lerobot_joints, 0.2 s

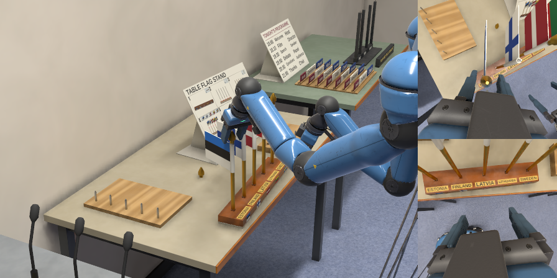R joints 17 0 130 0 -104 -20, 463 -335 954, 42 -13 -90, 2 -99 15, 94. L joints -32 46 78 5 -95 -6, 641 -162 1065, 35 -33 -87, -64 -76 3, 46. Torso joints 677. Base. Camera -32 1556 1865, 37 -84 -40, -92 -40 -1
{"right_j1.pos": 17.3, "right_j2.pos": 0.2, "right_j3.pos": 130.0, "right_j4.pos": 0.1, "right_j5.pos": -104.4, "right_j6.pos": -20.1, "right_grip.pos": 100, "left_j1.pos": -32.1, "left_j2.pos": 45.7, "left_j3.pos": 78.1, "left_j4.pos": 5.4, "left_j5.pos": -95.2, "left_j6.pos": -5.8, "left_grip.pos": 49, "t1.pos": 677.0, "forward.pos": 0.0, "left.pos": 0.0, "turn_left.pos": 0.0}

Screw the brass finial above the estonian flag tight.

{"right_j1.pos": 17.3, "right_j2.pos": 0.1, "right_j3.pos": 130.0, "right_j4.pos": 0.2, "right_j5.pos": -104.4, "right_j6.pos": -20.1, "right_grip.pos": 100, "left_j1.pos": -35.4, "left_j2.pos": 54.0, "left_j3.pos": 64.6, "left_j4.pos": -4.8, "left_j5.pos": -102.0, "left_j6.pos": 16.5, "left_grip.pos": 49, "t1.pos": 677.0, "forward.pos": 0.2, "left.pos": 0.0, "turn_left.pos": 0.0}
